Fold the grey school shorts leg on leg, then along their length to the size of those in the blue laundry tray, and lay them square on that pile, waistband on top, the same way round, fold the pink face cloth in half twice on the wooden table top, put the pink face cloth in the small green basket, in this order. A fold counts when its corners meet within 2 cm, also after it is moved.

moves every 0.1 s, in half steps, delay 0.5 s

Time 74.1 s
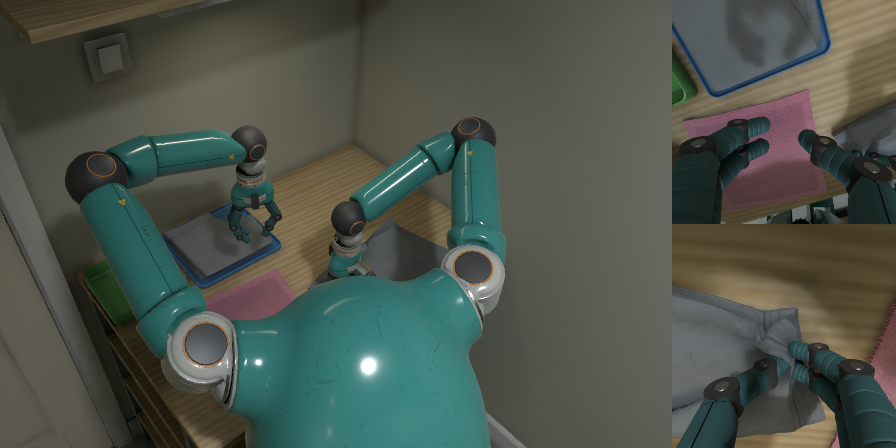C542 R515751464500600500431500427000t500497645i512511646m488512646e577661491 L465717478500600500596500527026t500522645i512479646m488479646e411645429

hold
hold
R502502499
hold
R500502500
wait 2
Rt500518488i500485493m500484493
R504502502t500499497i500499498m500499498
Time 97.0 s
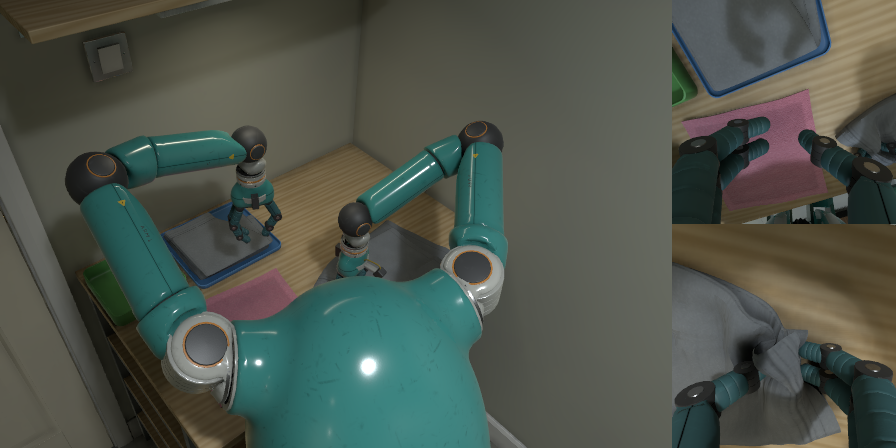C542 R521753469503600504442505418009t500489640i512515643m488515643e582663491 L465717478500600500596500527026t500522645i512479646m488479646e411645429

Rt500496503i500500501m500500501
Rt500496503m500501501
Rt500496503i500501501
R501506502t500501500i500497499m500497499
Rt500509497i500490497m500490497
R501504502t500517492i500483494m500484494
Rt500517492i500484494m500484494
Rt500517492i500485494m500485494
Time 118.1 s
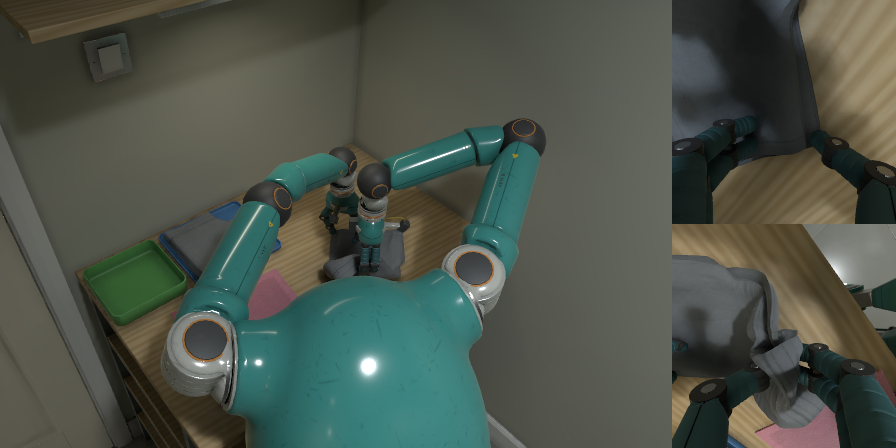C542 R527732472500600501504501400002t500491643i512510645m488510645e599656483 L517752517509599505407507536046t500532645i512469646m488469647e475676452

Lt500487496i500512497m500511497
Lt500497501i500505500m500504500
L500502500t500503503i500500502m500499502
Lt500505503i500498502m500498502
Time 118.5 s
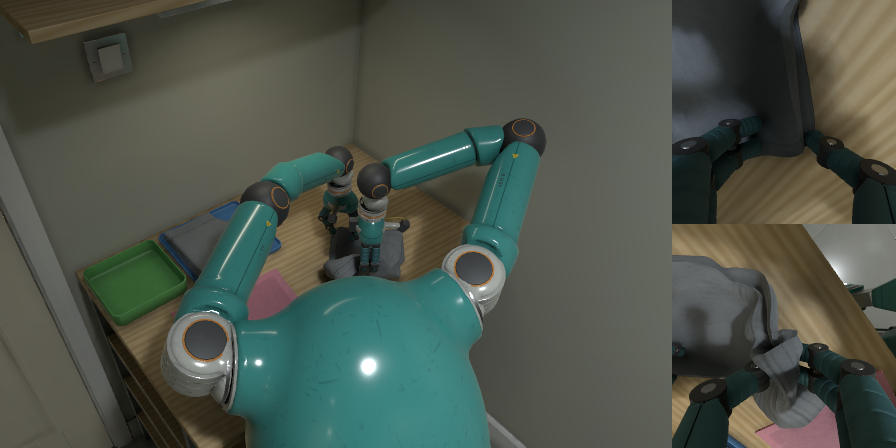C542 R527732472500600501504501400002t500491643i512510645m488510645e599656483 L516752518510599505406508532034t500525644i512474646m488475646e474676452

Lt500504503
Lt500503502m500498501
Lt500503502i500498502
Lm500498501
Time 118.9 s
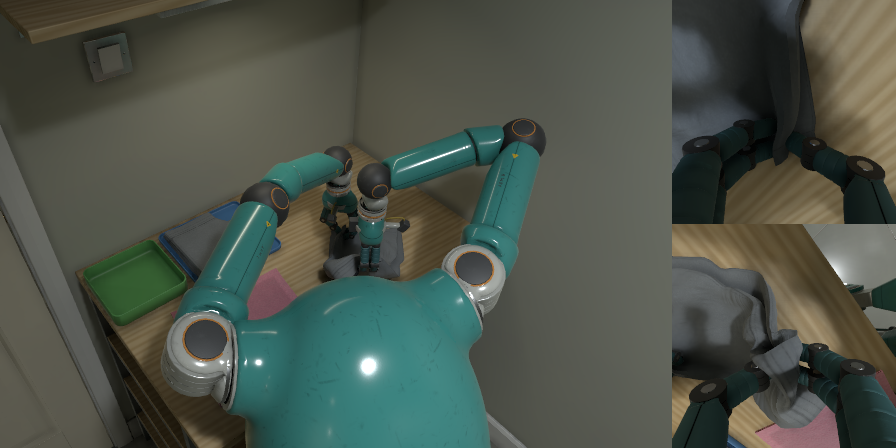C542 R527732472500600501504501400002t500491643i512510645m488510645e599656483 L516752518510599505406509532006t500510640i512486643m488487643e474677452

hold
Li500498501m500499501
L500500500t500503501i500497501m500498501
L498500501t500509501i500491501m500492501
L496500501t500516501i500484501m500485501
L494500502t500518501i500483501m500483501
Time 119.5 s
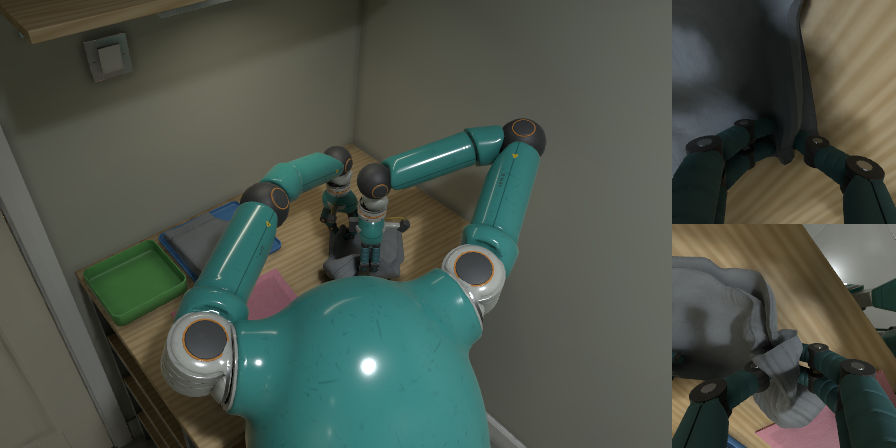C542 R527732472500600501504501400002t500491643i512510645m488510645e599656483 L516752518511599505406508532013t500515644i512485645m488485646e474676452

L494498502t500517500i500485500
L494500502t500513500i500489500m500493500
L494500502t500510500i500495500
L494498502i500499500
L495494503m500501499
L497492502t500492500i500505500m500506499
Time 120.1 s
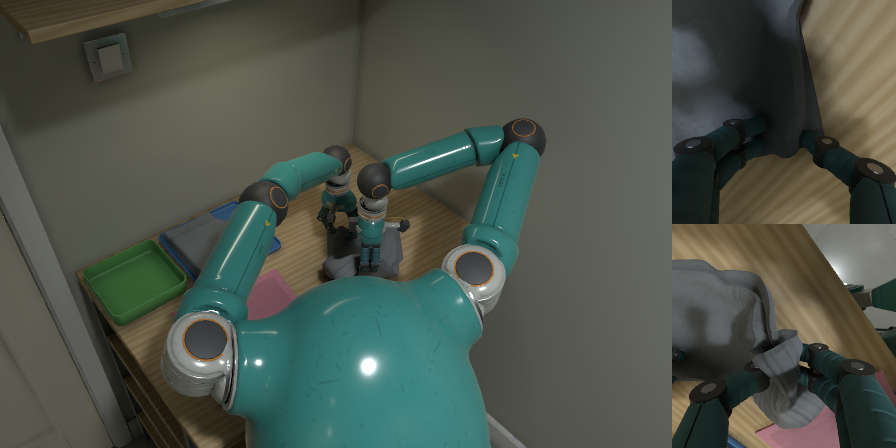C542 R527732472500600501504501400002t500491643i512510645m488510645e599656483 L515751519511599505406509532041t500529645i512471647m488470647e473676453

L497488499t500483498i500511499m500511498
L496478501t500476495i500516497m500516497
L496472501t500502500i500498500m500495500
L497466502m500490502
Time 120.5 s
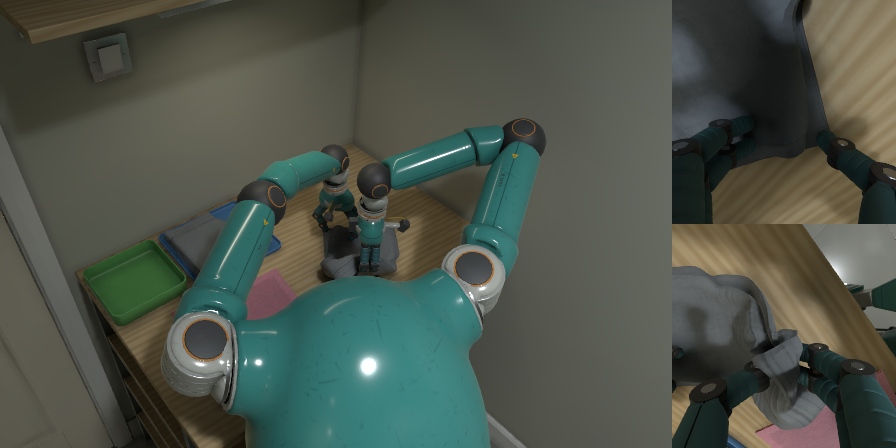C542 R527732472500600501504501400002t500491643i512510645m488510645e599656483 L514751519510599505406508532058t500540645i512464647m488466647e472676453

L497472502
L498486501t500505501m500495501
hold
L500500500
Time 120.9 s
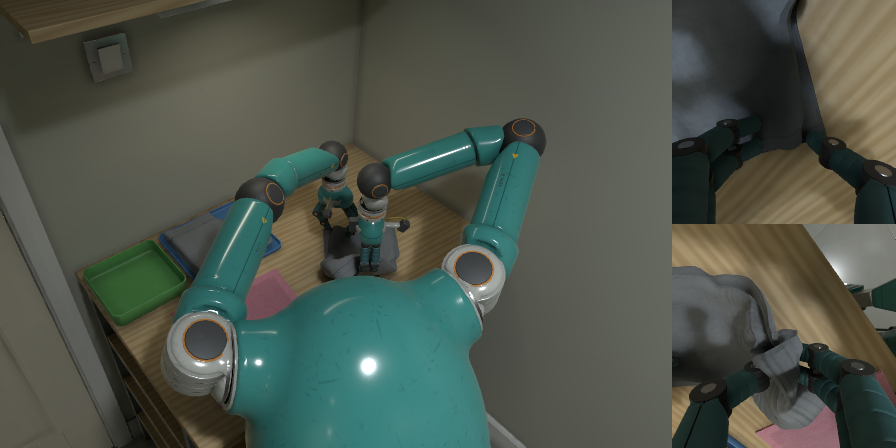C542 R527732472500600501504501400002t500491643i512510645m488510645e599656483 L513747519510599505406508532028t500522643i512476645m488478645e471673453

hold
R500498500 L496496501503500501500t500505500i500494500m500495500
R499496503 L488488501507506503500
R499494506 L482482498509510503500
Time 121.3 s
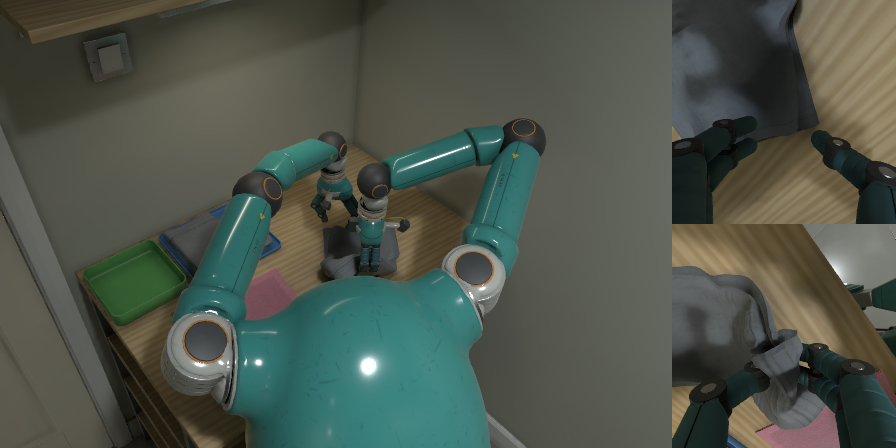C542 R527732472500600501504501400002t500491643i512510645m488510645e599656483 L513743519510599505406509532051t500535645i512467646m488466647e471671452

R499494506 L481480496511512502500i500498500
R501494504 L479478495511514502500
R500494507 L479478495511514502500m500499500
R500492507 L479478495514514503500
R500492507 L479478495514514503500
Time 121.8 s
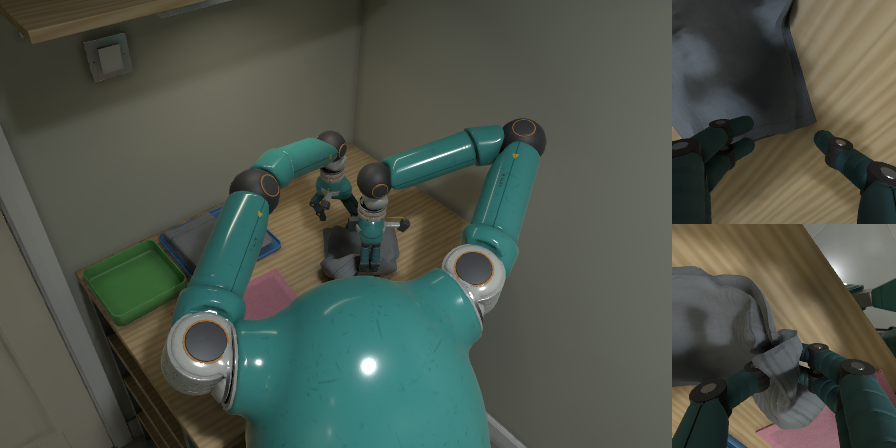C542 R527732472500600501504501400002t500491643i512510645m488510645e599656483 L512742520510599507406507534058t500538645i512463646m488463647e469668452

R498492508 L478476493514514503500
R500490510 L478476493514516503500
R500490510 L478476493515516504500
R500490510 L477476492515516504500
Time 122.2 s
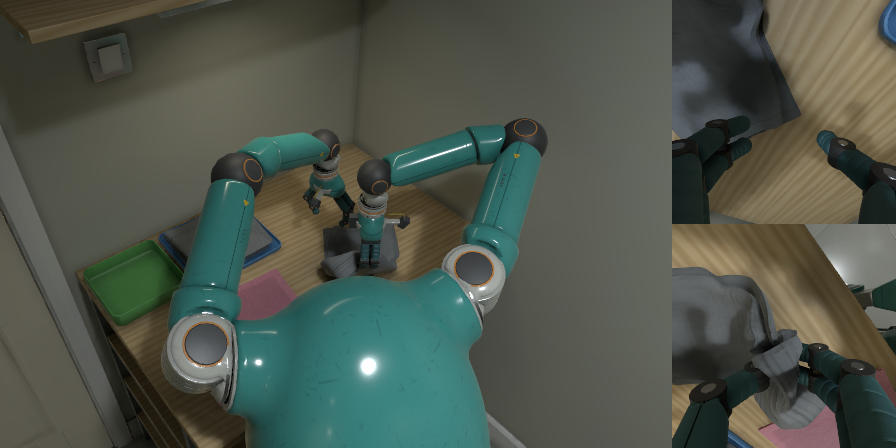C542 R527730474500600500504500400002t500491643i512510645m488510645e600655483 L506736519509598516410501545061t500540645i512461646m488462647e460655450

R500488510 L479476490515516504500
R500488510 L478478489517518503500
R501490512 L479478488517518503500
R501488512 L481476486517518503500e470470477
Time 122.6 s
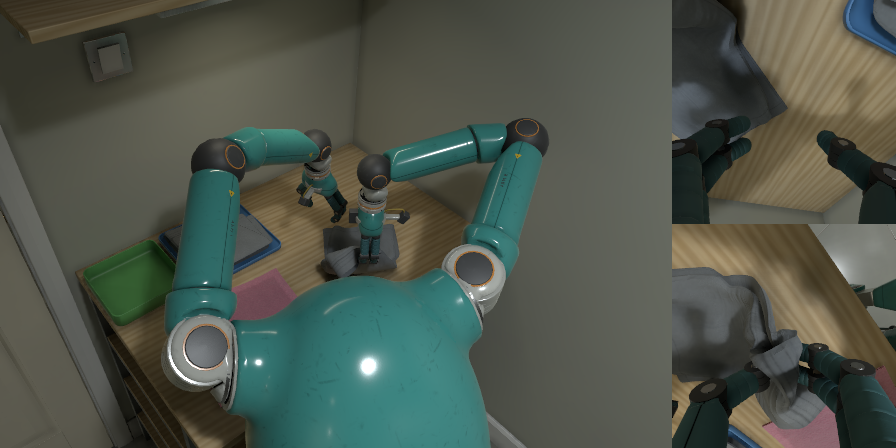C542 R527729475500600500504500400002t500491643i512510645m488510645e600655482 L502732518509596525415495553061t500540645i512461646m488461647e455649447

R501488512 L481478486517518503500e461478479
R499488513 L481478486518520505500e459482480
R499488513 L483478485518520505500e459486480
R499488513 L484478484517518503500e458488478
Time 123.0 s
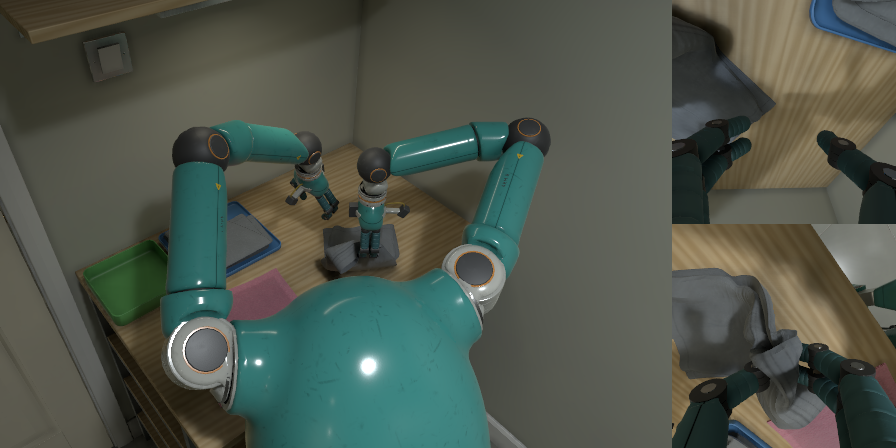C542 R527726478500600500504500400002t500491643i512510645m488510645e601654482 L497726516511592537424484563061t500540645i512461646m488461647e448638441

R501488512 L486480483517518503500e458490478
R500486514 L486480483518520505500e456494479
R499486513 L486482483519520504500e452500480
R499486513 L487484482519520504500e447508480
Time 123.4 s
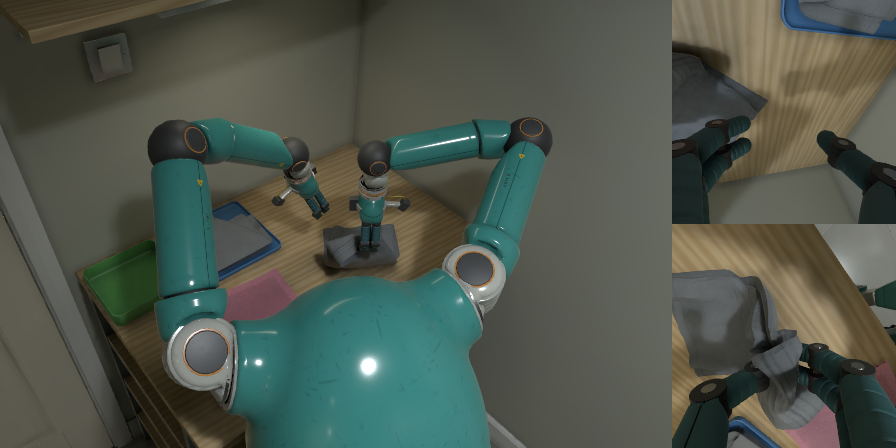C542 R527723481500600500504500400002t500491643i512510645m488510645e601654481 L492721513514587547435472571061t500540645i512461646m488461647e439633436

R500486514 L489482481519520504500e450510481
R500488514 L489484481518520505500
R499486513 L492484481518520505500
R501486512 L495486482519520504500
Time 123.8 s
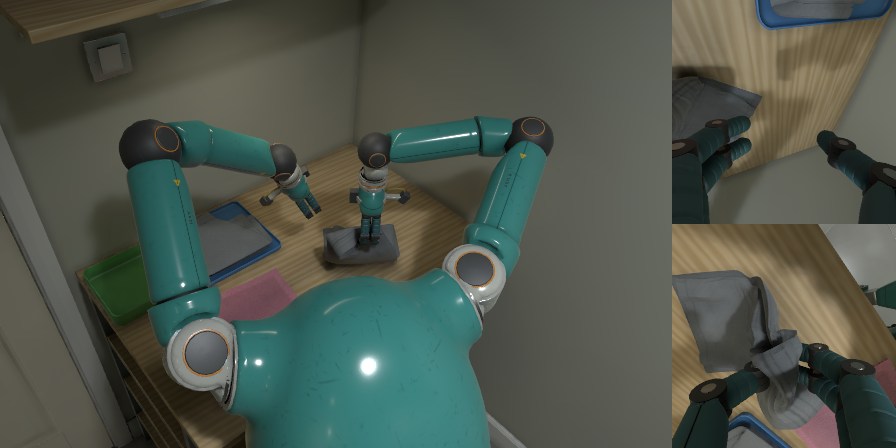C542 R527721484500600500504500400002t500491643i512510645m488510645e601653481 L489716509519581556447460575061t500540645i512461646m488461647e429632432

R499486513 L495486482519520504500
R500488514 L495488482519520504500
R500488514 L497488482519520504500
R499486513 L499488481519520504500
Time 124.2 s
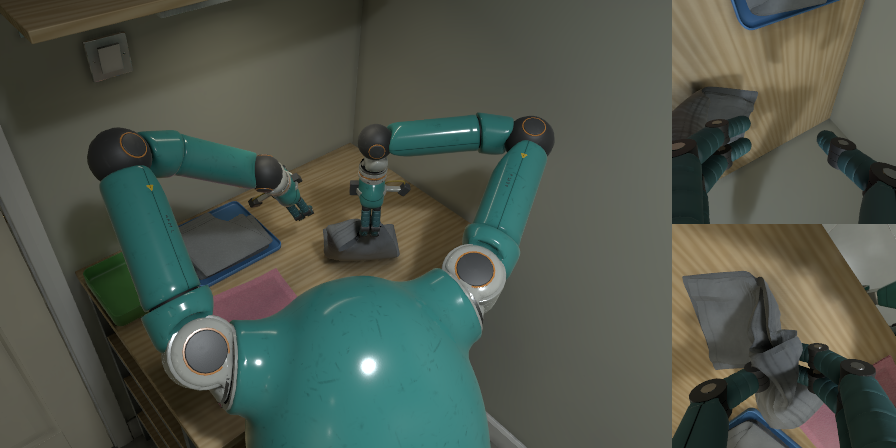C542 R527718486500600501504500400002t500491643i512510645m488510645e601653481 L487713506525574563458450575061t500540645i512461646m488461647e421633428

R499486513 L502488482518520505500e469516483
R501486512 L502490482518520505500e471516483
R501488512 L503492483519520504500
R499488513 L505494482519520504500e465536488
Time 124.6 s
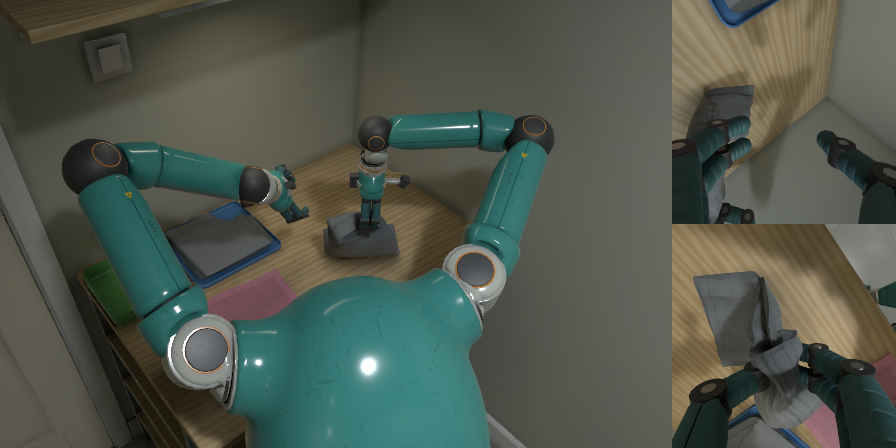C542 R527715490500600500504500400002t500491643i512510645m488510645e601652480 L486709502534563569473436572061t500540645i512461646m488461647e410638423

R499488513 L506494484518520505500e466538490
R501488512 L507494485517518503500e464546491
R501488512 L507492485517518503500e469544490
R499488513 L509496484517518503500e475542493
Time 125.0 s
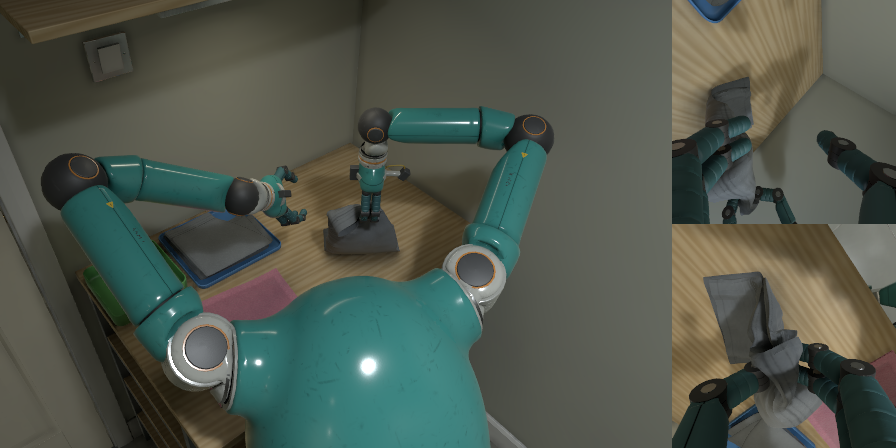C542 R527712492500600500504500400002t500491643i512510645m488510645e601652480 L487706498543555572486425565061t500540645i512461646m488461647e403643420

R499488513 L511494488517518503500e479542495
R500490510 L511496488517518503500e478542493
R501490509 L511498488517518503500e481540494
R500488510 L514496488517516503500e487540499
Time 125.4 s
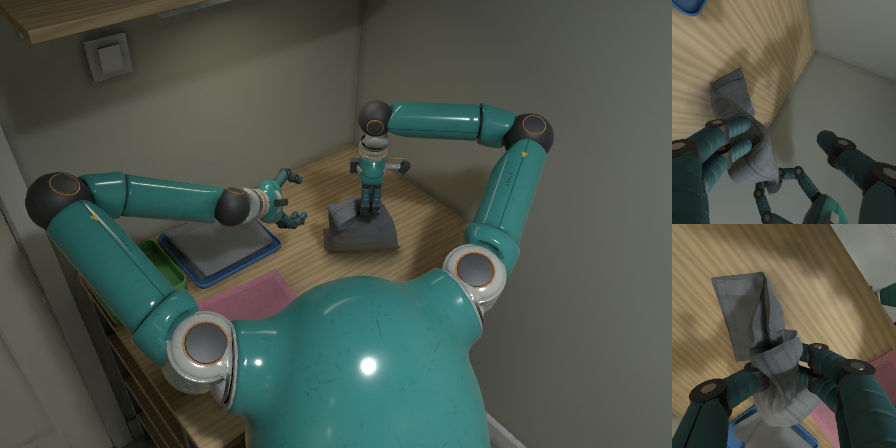C542 R527709495500600500504500400002t500491643i512510645m488510645e600651480 L488705494552546572497417556061t500540645i512461646m488461647e396652418

R500490510 L515498490517516503500e488536501
R501492509 L516500491514516503500e490534500
R500494507 L514500493514514503500e490532500
R498490508 L516498491514514503500e494532502
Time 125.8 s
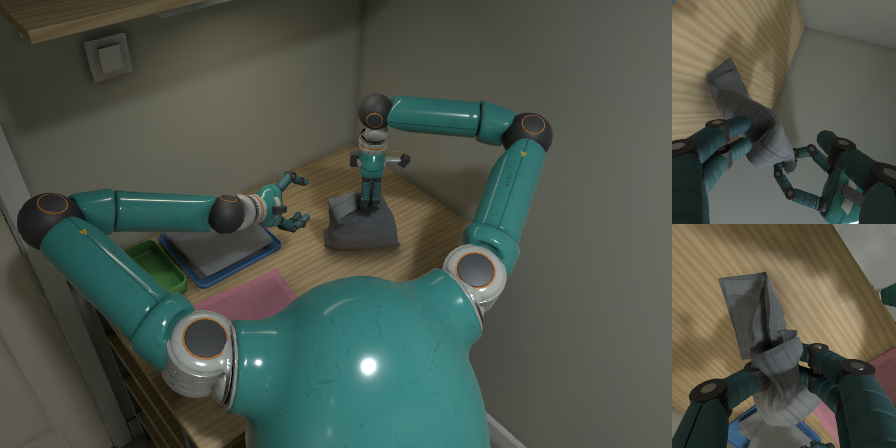C542 R527707497500600500504500400002t500491643i512510645m488510645e600651481 L491704491559540570505411546061t500540645i512461646m488461647e393658417

R500492507 L516498491512514504500e498530504
R500494507 L515500494511514502500
R499494506 L515502494511512502500
R501494504 L514500495511512502500
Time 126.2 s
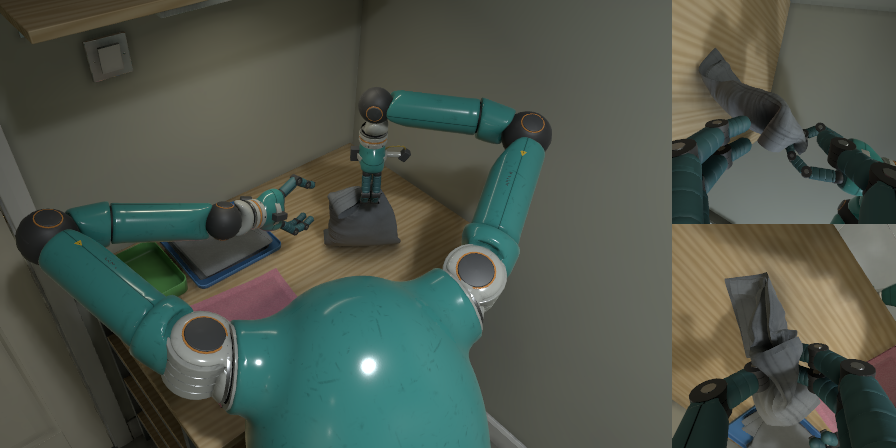C542 R527705500500600500504500400002t500491643i512510645m488510645e599650481 L494703489568533566513406533061t500540645i512461646m488461647e390668416

R499496503 L511500495508508502500
L506500498504504499500
R500498500
hold
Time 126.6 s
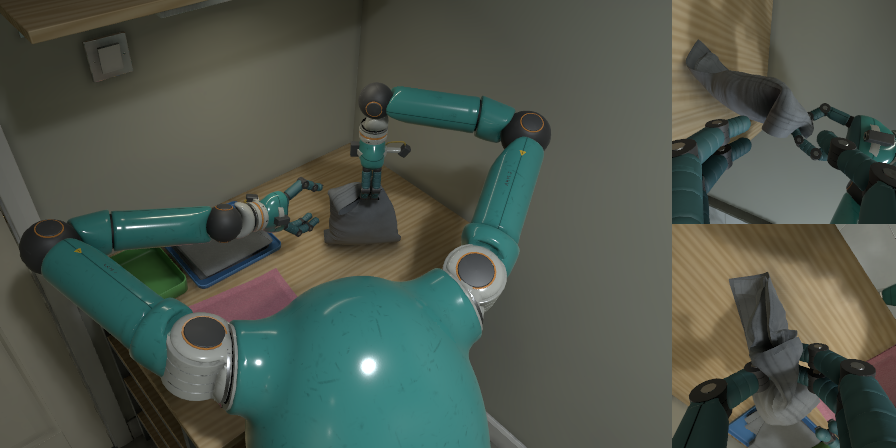C542 R527703501500600500504500400002t500491643i512510645m488510645e599650481 L498703487574528561518404522061t500540645i512461646m488461647e389673417

hold
hold
hold
R500498500 L500500500503502498500t500499500i500501500m500501500e496518498
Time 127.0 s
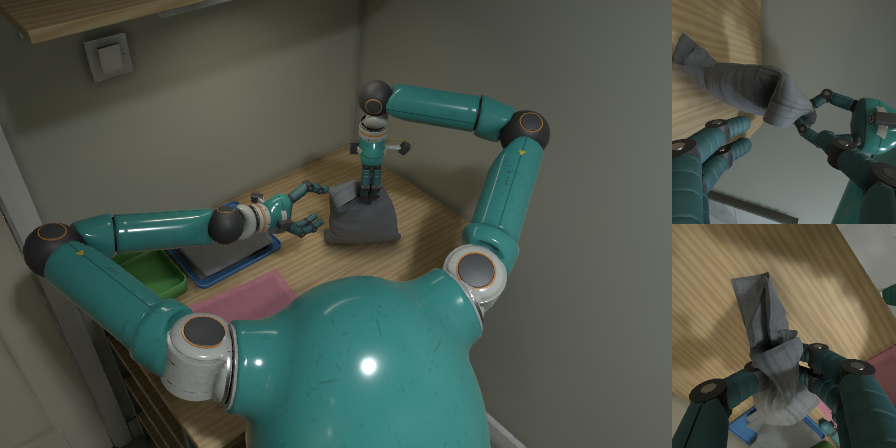C542 R527703502500600500504500400002t500491643i512510645m488510645e598650481 L500703486577525559520403516061t500540645i512461646m488461647e389675418

R500494500 L499498503507504495500t500492499i500506499m500506499e495532496
R500490500 L501498504508504494500t500497500i500503500m500503500
R500488500 L503498505510506493500t500493500i500506500m500506500
R500490500 L503500505510508490500t500501501i500500501m500500501
R498488501 L502498506512508489500
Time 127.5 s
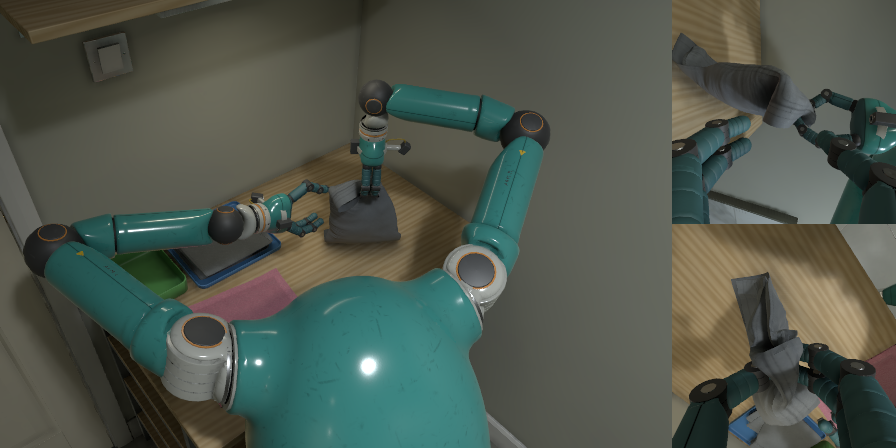C542 R527703502500600500504500400002t500491643i512510645m488510645e598650481 L500702486577524559519403515061t500540645i512461646m488461647e389676418

R500488500 L502498506514508488500m500499500
R500486500 L500498507515508487500
R500486500 L502498506515510487500
R500486500 L503498508515510487500
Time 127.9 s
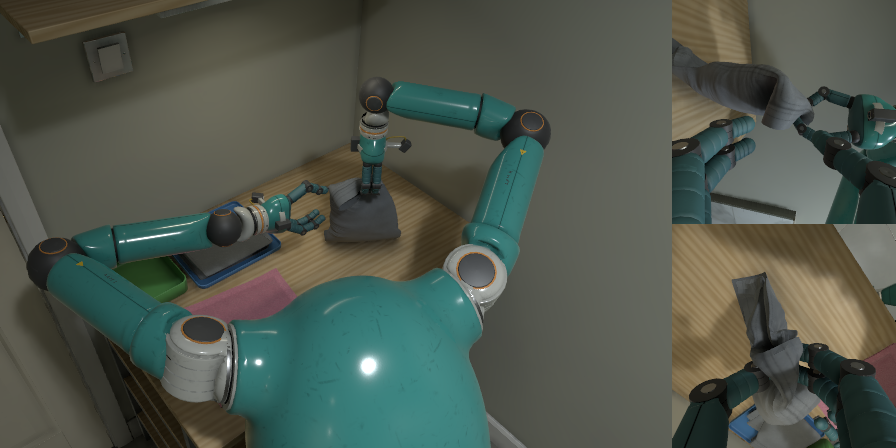C542 R527700502500600500504500400002t500491643i512510645m488510645e598649480 L501702487581516557514401507050t500534645i512466646m488466647e388686417

R500486500 L503496508515508487500
R500484500 L503496508515508487500
R500484500e498488494 L503498508517510486500e515538504
R500484500 L504498509517510486500e516528509
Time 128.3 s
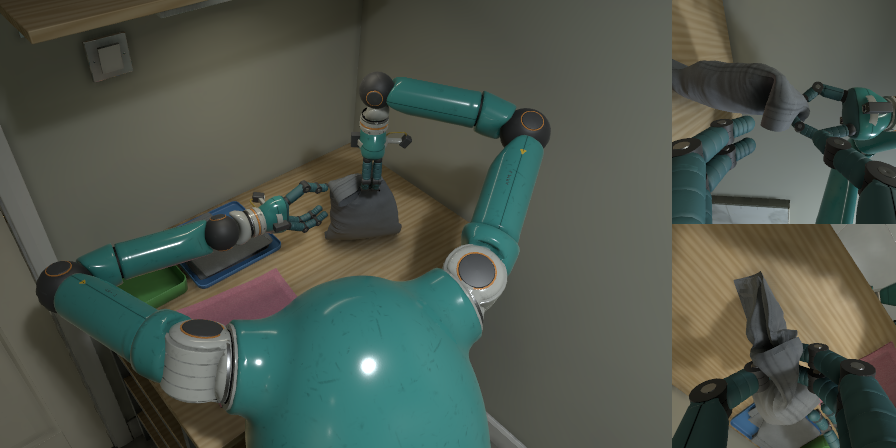C542 R527698502500600501504501400002t500491643i512510645m488510645e598648480 L501701489585502552505400496053t500536646i512465647m488466647e389699416

R500484500 L504496509517510486500e516522513
R500484500 L503496508515510487500e516516513
R500486500 L503498508513510486500e516512516
R500486500 L503498508514510488500e517506517
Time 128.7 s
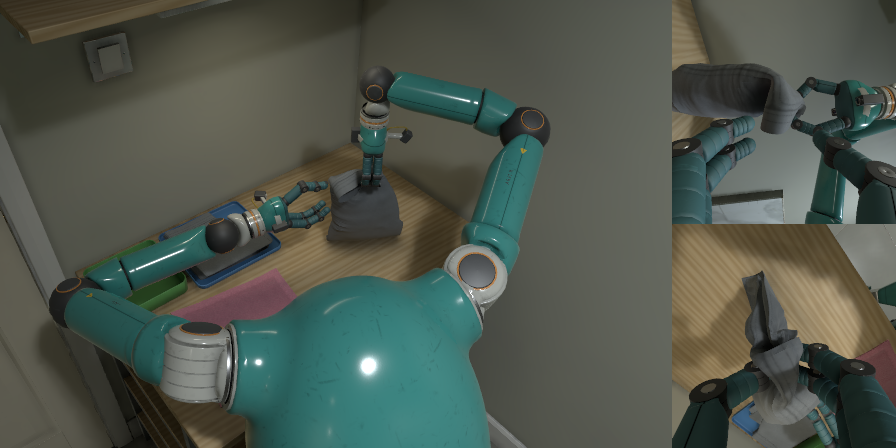C542 R527694502500600500504500400002t500491643i512510645m488510645e597647480 L502700490588488545494401484054t500536646i512465647m488466647e392708416

R500488500 L503498508514508488500e518506519
R500486500 L503496508512506489500e517504517
R500490500 L503498508510506490500e517506517
R500490500 L503498505510506490500e516502516
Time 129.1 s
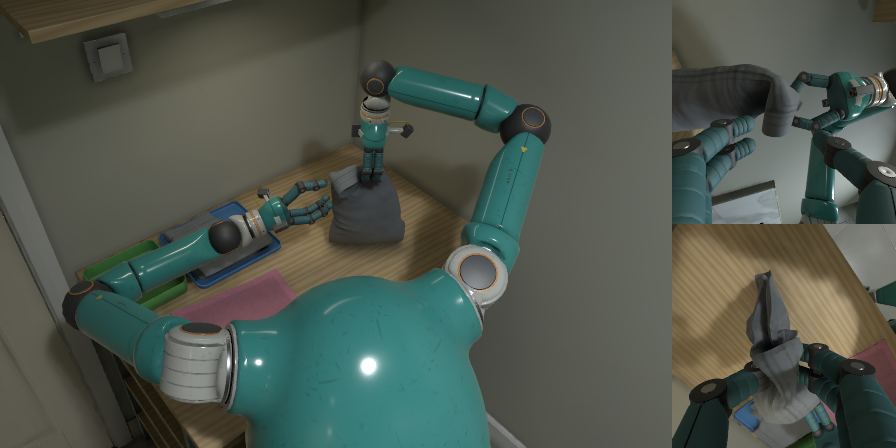C542 R527691502500600501504501400002t500491643i512510645m488510645e597645479 L502699492589473536483405473054t500536646i512465647m488466647e395712419

R500492500 L502500503510506493500
R500492500 L501498504507504495500
L501500502503502498500
hold
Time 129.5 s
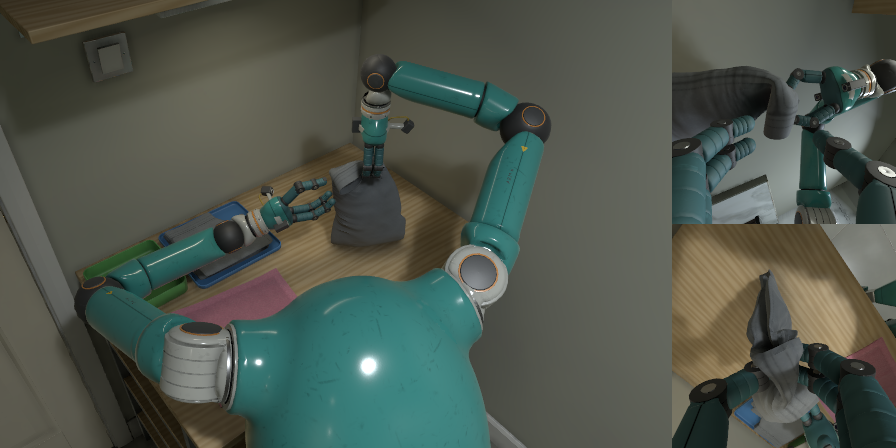C542 R527689502500600500504500400002t500491643i512510645m488510645e597645479 L503698494589463528473410466054t500536646i512465647m488466647e399713423

hold
hold
hold
hold
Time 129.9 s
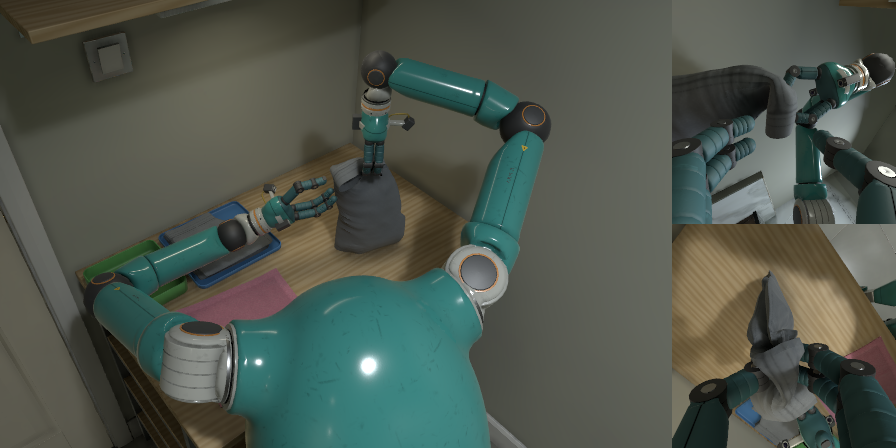C542 R527687502500600500504500400002t500491643i512510645m488510645e596644479 L503698494588458523469413462054t500536646i512465647m488466647e402713425

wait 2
L505498504501502497500e504494509
L511494505501502494500e511494516
R500498500 L517492507503502493500e517500517
L522492507503502493500e523502518
L523494508503502493500e524502520
L524492510504502492500e526502521
L524494510503502491500e526504521
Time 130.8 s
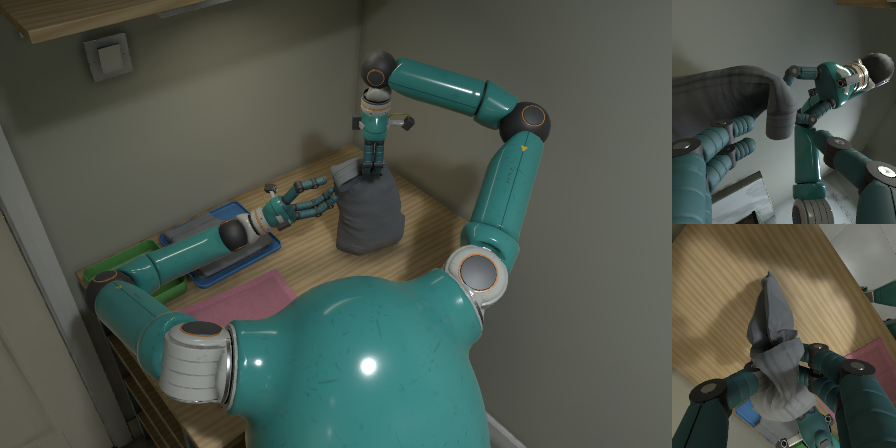C542 R527687502500600500504500400002t500491643i512510645m488510645e596644479 L504697495587456522466414462054t500536646i512465647m488466647e403713427

L523492508502502492500e525502519
L517494507503502493500
L512494506
L507498503501500497500
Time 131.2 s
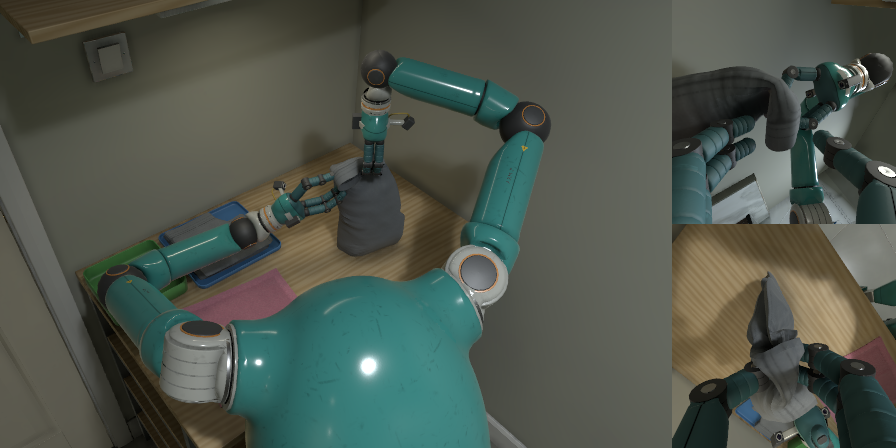C542 R527687502500600500504500400002t500491643i512510645m488510645e596644479 L509695497585451519461417460054t500536646i512465647m488466647e408713431

hold
L500500500500500500500
hold
hold
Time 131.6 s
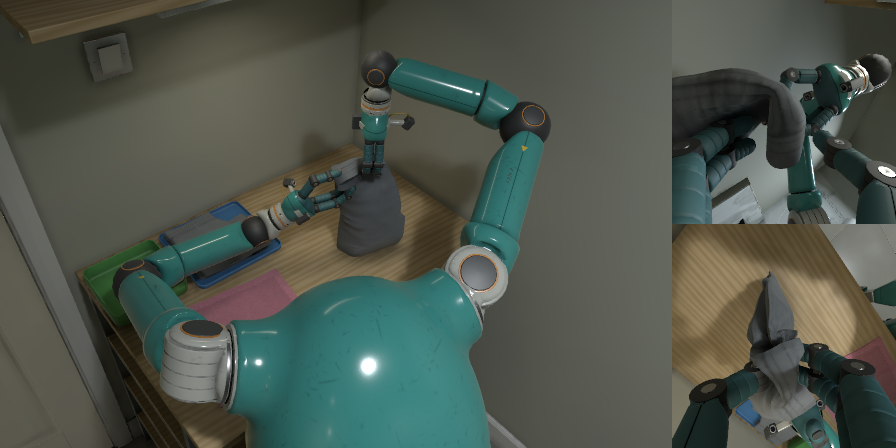C542 R527687502500600501504500400002t500491643i512510645m488510645e596644479 L513694498583447517457420459054t500536646i512465647m488466647e413714435

hold
hold
hold
hold
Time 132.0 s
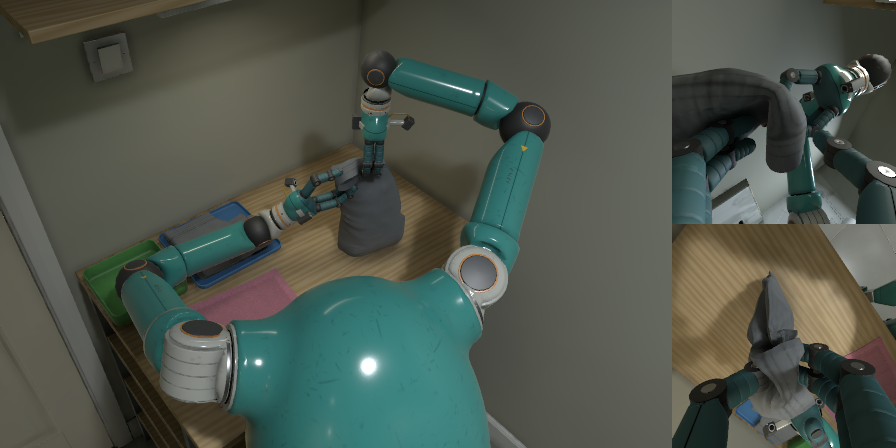C542 R527687502500600500504500400002t500491643i512510645m488510645e596644479 L513694498582446517456420459054t500536646i512465647m488466647e413714435

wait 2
Lt500495500i500505500m500505500
hold
Lt500495500i500505500m500505500
Lt500494500i500506500m500505500
Lt500494500i500506500m500505500
Lt500494500i500506500m500505500
Lt500494500i500506500m500505500
Lt500494500i500506500m500505500
Lt500494500i500506500m500505500
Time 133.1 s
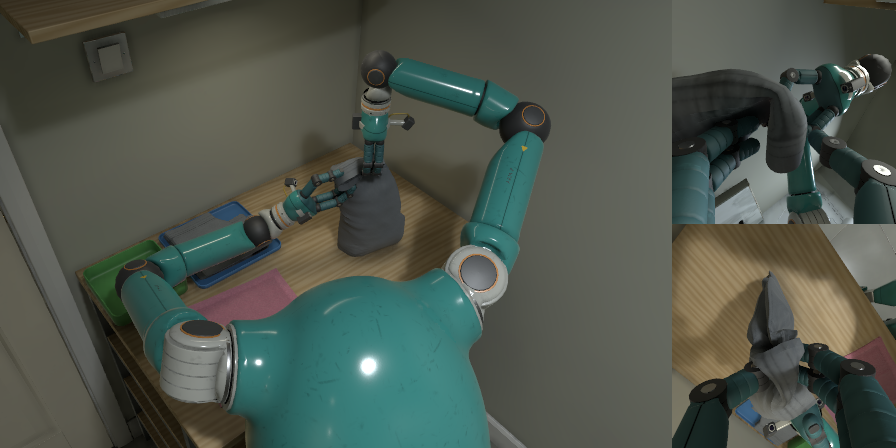C542 R527687502500600500504500400002t500491643i512510645m488510645e596644479 L513694498582446517456420459043t500530646i512470647m488471647e413714435

Lt500494500i500506500m500505500
Lt500494500i500506500m500505500
Lt500494500i500506500m500505500
Lt500494500i500506500m500506500
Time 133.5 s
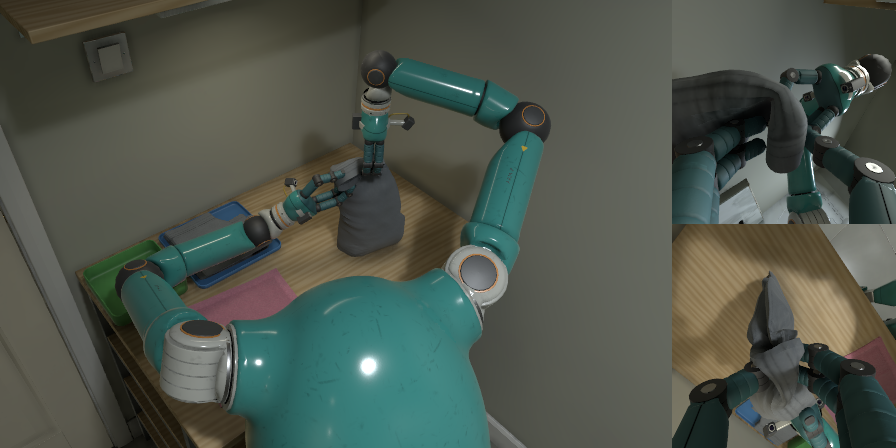C542 R527687502500600500504500400002t500491643i512510645m488510645e596644479 L513694498582446517456420459029t500523646i512478647m488477647e413714435

Lt500494500i500506500m500506500
Lt500494500i500506500m500506500
Lt500494500i500506500m500506500
Lt500494499i500507499m500506499
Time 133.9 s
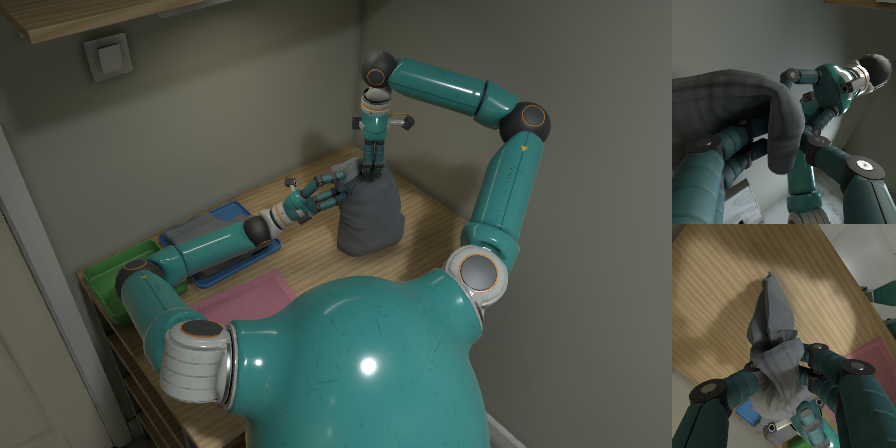C542 R527687502500600500504500400002t500491643i512510645m488510645e596644479 L513694498582446517456420459015t500516646i512484647m488482647e413714435

Lt500493499i500507499m500507499
Lt500497499i500508499m500507499
Li500503498m500507499
Li500503498m500509499
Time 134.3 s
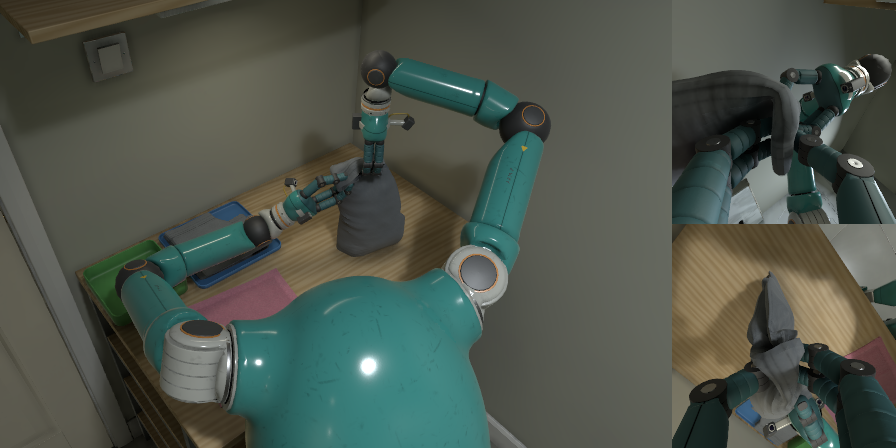C542 R527687502500600500504500400002t500491643i512510645m488510645e596644479 L513694498582446517456420459004t500510647i512490648m488488648e413714435

Lm500509498
Lt500494497i500505498m500505497
Lt500484493i500512495m500511494
Lt500476487i500519491m500518490
Lt500471484i500523489m500523489
hold
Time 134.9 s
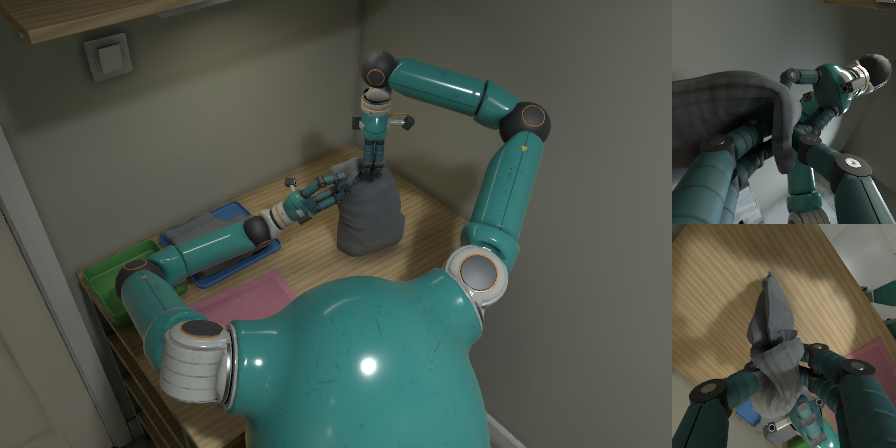C542 R527687502500600500504500400002t500491643i512510645m488510645e596644479 L513694498582446517456420459003t500511647i512490648m488491649e413714435

hold
Lm500520489
hold
hold
hold
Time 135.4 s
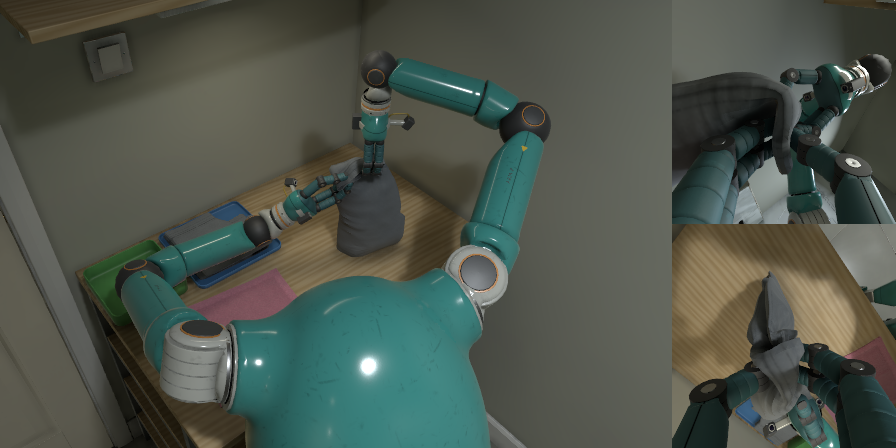C542 R527687502500600500504500400002t500491643i512510645m488510645e596644479 L513694498582446517456420459000t500509646i512493647m488493648e413714435

hold
R500500500
Rt500508496i500494497m500494497
Rt500486502i500515502m500515502
Rt500468503i500528502m500529502
Rt500466502i500527502m500528502
Rt500475500i500522500m500523500
Rt500490499m500511499
Ri500506499
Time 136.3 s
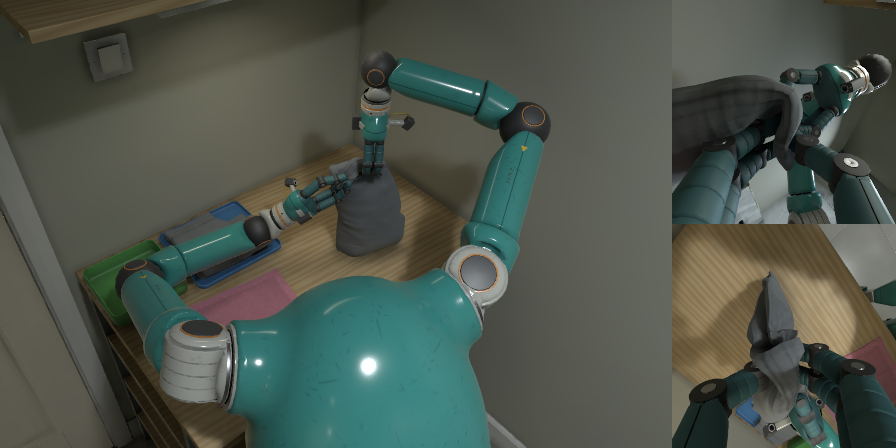C542 R527687502500600500504500400007t500489643i512513645m488512645e596644479 L513694498582446517456420459000t500508646i512493647m488494647e413714435

hold
hold
hold
hold
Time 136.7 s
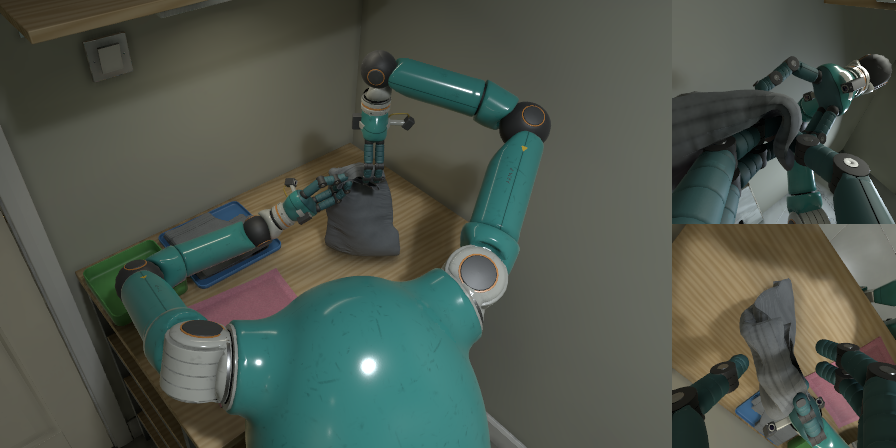C542 R527687502500600500504500400069t500455645i512541647m488541647e596644479 L513694498582446517456420459000t500508646i512493647m488494647e413714435

hold
R500496500
R502492499499500503500
R502490499
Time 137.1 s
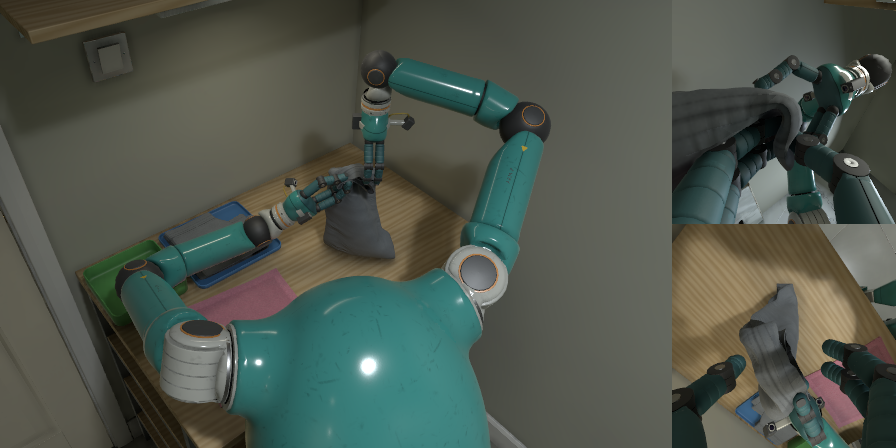C542 R527687502500600500504500400070t500455645i512543647m488543646e596644479 L513694498582446517456420459000t500508646i512493647m488495647e413714435

R503490501499500503500
R503488501501500504500
R503488501
R501488502499500503500 L500496500495496503500
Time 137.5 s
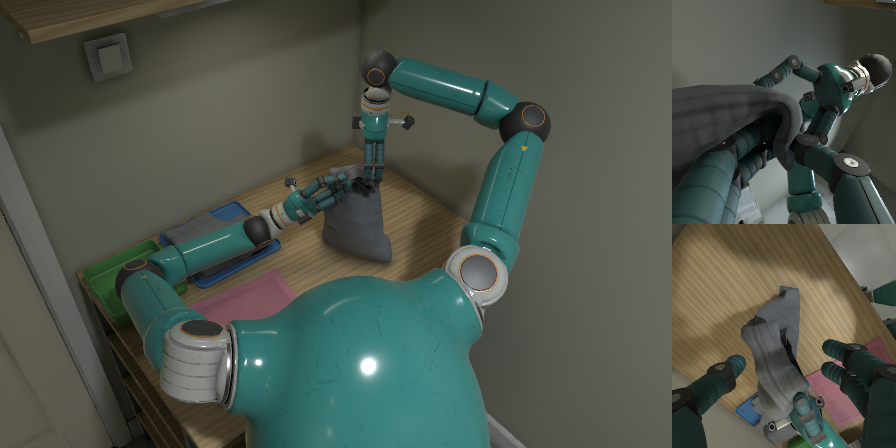C542 R527686502500600500504500400070t500455645i512543646m488543646e597644479 L513694498582446517456420459000t500508646i512493647m488495647e413714435

R501488502499500503500 L499492503490490507500
R504488502501500504500 L499490506487488509500
R504488502501500504500 L501490504487488509500
R504488502498500504500 L501488504484488509500
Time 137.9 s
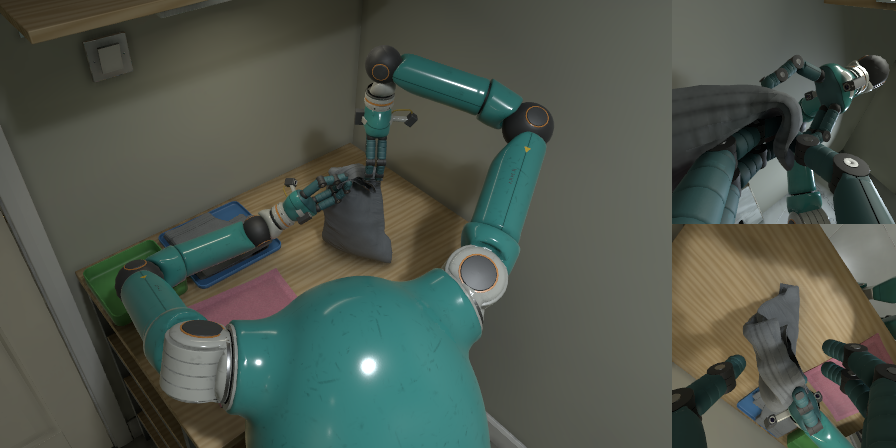C542 R528684502497600501504501400070t500455645i512543646m488543646e598644478 L513694498582446517456420459000t500508646i512493647m488495647e413714435

R502486503498500504500 L499488506482488510500t500475485
R502486503501500504500 L497486507482488510500
R501486502501500504500 L499486506482488510500
R502486503501500504500 L502486506481488511500
